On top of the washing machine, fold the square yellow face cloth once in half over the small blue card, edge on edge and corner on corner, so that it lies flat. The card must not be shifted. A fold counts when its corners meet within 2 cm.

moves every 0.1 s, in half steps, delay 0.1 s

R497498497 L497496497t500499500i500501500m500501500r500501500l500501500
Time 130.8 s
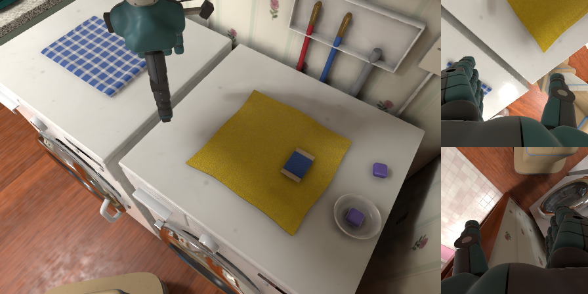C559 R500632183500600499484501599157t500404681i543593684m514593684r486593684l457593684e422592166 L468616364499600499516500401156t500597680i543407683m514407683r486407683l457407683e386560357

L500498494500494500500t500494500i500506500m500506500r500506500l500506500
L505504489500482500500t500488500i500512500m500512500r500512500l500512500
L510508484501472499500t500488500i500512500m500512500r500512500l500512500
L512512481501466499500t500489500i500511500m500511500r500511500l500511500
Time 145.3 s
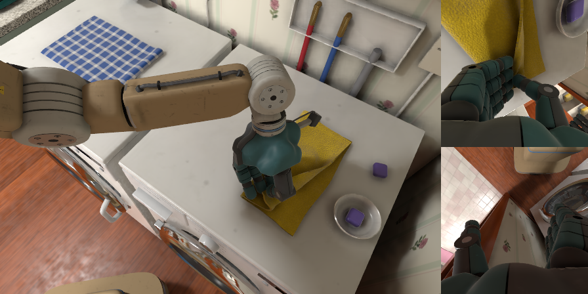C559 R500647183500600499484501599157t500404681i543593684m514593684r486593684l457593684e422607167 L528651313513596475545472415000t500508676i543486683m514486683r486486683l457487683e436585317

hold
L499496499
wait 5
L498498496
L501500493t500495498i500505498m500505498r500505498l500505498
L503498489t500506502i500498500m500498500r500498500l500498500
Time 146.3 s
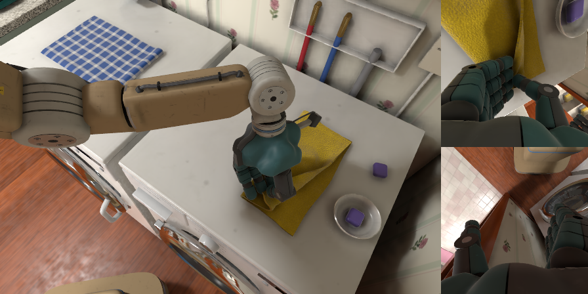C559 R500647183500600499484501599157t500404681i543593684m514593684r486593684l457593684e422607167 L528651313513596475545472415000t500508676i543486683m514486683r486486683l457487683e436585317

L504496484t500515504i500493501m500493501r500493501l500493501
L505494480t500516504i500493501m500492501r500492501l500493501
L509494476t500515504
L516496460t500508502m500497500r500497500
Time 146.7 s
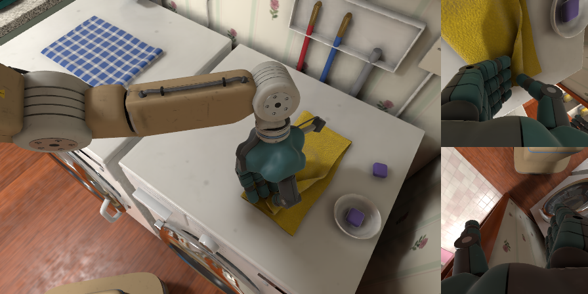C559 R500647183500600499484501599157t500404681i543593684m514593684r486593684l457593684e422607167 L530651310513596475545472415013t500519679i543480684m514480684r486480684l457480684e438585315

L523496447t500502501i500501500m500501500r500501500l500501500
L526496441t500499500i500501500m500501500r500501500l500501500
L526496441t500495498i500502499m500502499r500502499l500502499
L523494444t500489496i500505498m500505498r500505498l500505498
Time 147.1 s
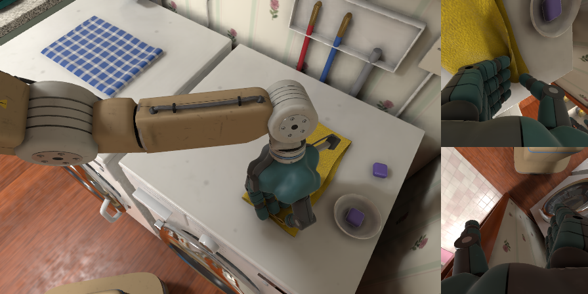C559 R500647183500600499484501599157t500404681i543593684m514593684r486593684l457593684e422607167 L535651299513596475545472415018t500524680i543480684m514480684r486480684l457480684e442584308

L519494452t500484494i500507498m500507498r500507498l500507498
L512496467t500501500i500499500m500499500r500499500l500499500
L504500482t500498500i500501500m500501500r500501500l500501500
L500504494t500495499i500503500m500503500r500503500l500503500
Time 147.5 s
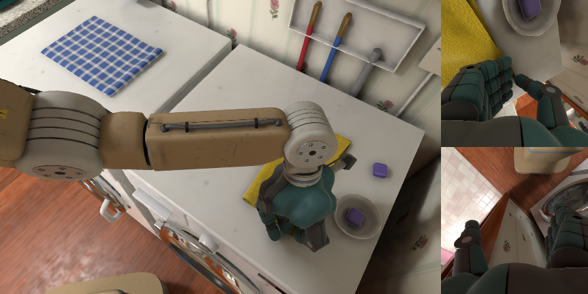C559 R500647183500600499484501599157t500404681i543593684m514593684r486593684l457593684e422607167 L539651289513596476545473415007t500516678i543483682m514483682r486483682l457483682e447581301

L499506499t500493498
L497482500t500494498
L493454499t500498500
L474436495500500494500t500502501
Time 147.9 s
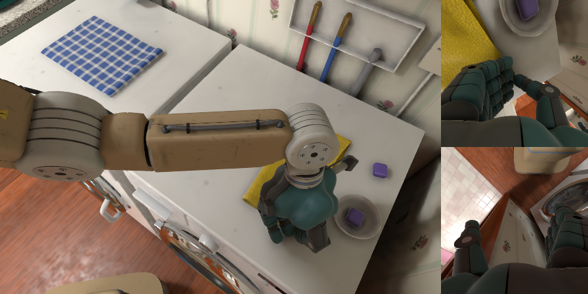C559 R500647183500600499484501599157t500404681i543593684m514593684r486593684l457593684e422607167 L539648289513596476545472415000t500510676i543487682m514487682r486487682l457487682e447582302

L452430493501500490500t500510504i500496501m500496501r500496501l500496501
L432428490501500487500
L429432487501500487500
L456460491i500498501m500498501r500498501l500498501
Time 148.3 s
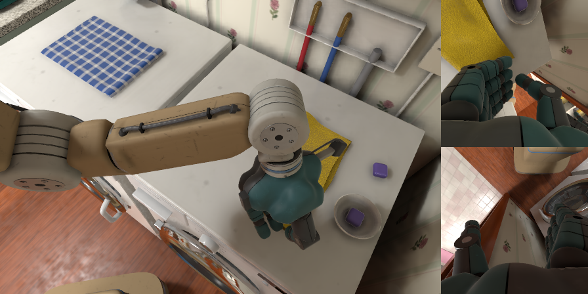C559 R500647183500600499484501599157t500404681i543593684m514593684r486593684l457593684e422607166 L529635288522595477543470415007t500517679i543484683m514484683r486484683l457484683e436591302

L487488496
hold
hold
hold
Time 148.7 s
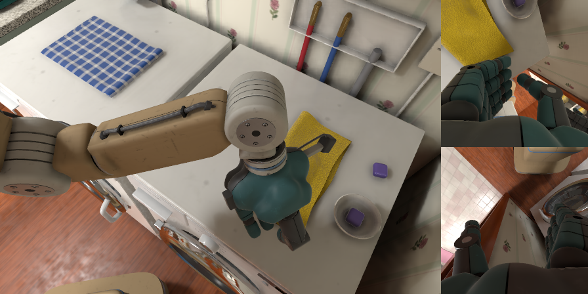C559 R500647183500600499484501599157t500404681i543593684m514593684r486593684l457593684e422606167 L526632287523595477542469415011t500520680i543483684m514483684r486483684l457483684e431594301

hold
R497496500 L463482512t500506500i500495500m500495500r500495500l500495500
L433470524t500511500i500489500m500489500r500489500l500489500
L414470534t500514500i500487500m500487500r500487500l500487500
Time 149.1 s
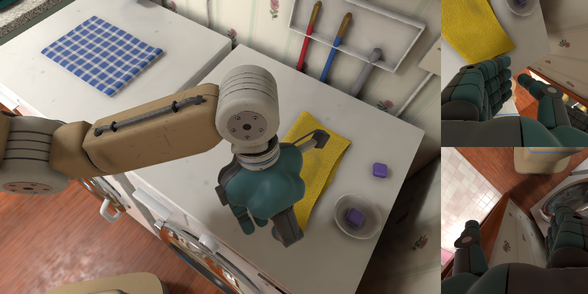C559 R500647183500600499484501599157t500404681i543593684m514593684r486593684l457593684e422607167 L521630289523595477543469415015t500522680i543481684m514481684r486481684l457481684e429595302

L408474542i500490500m500490500r500490500l500490500
L409480546
L416486547
L430490541
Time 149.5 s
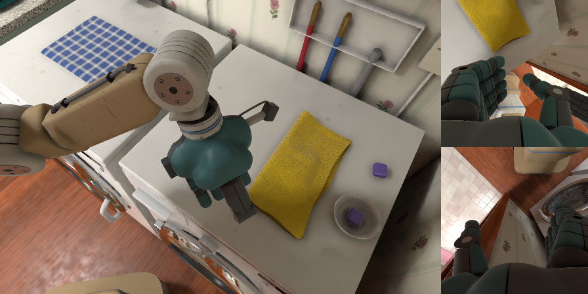C559 R500646183500600499484501599157t500404681i543593684m514593684r486593684l457593684e423606166 L500624300524594477543469415038t500533680i543469684m514469684r486469684l457469684e411600315

R499498499 L447492532
L469494518
hold
hold
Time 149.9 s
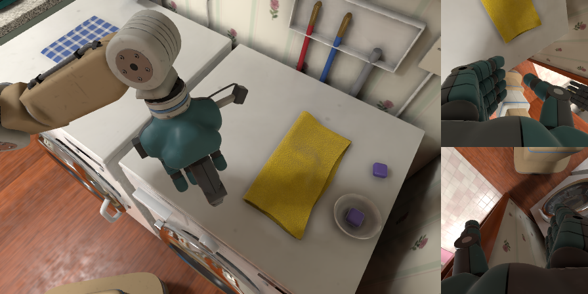C559 R500646183500600499484501599157t500404681i543593684m514593684r486593684l457593684e423606166 L493624305523594477543469415039t500534680i543469684m514469684r486469684l457469684e404599322

hold
hold
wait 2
L499498499
hold
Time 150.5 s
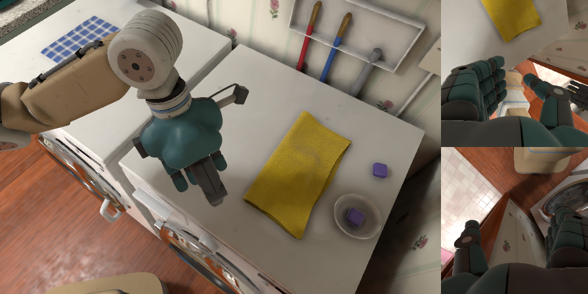C559 R500647183500600499484501599157t500404681i543593684m514593684r486593684l457593684e423606167 L493624305523595477543469415039t500534680i543469684m514469684r486469684l457469684e404599322

hold
hold
hold
hold
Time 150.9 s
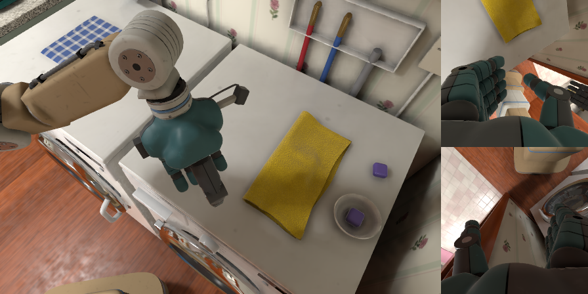C559 R500647183500600499484501599157t500404681i543593684m514593684r486593684l457593684e423606166 L494624305523595477543469415039t500534680i543469684m514469684r486469684l457469684e404599322

hold
hold
hold
hold
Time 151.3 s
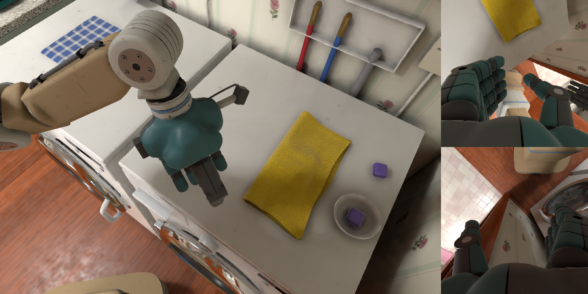C559 R500647183500600499484501599157t500404681i543593684m514593684r486593684l457593684e423606166 L494624305523595477543469415039t500534680i543469684m514469684r486469684l457469684e404599322

done
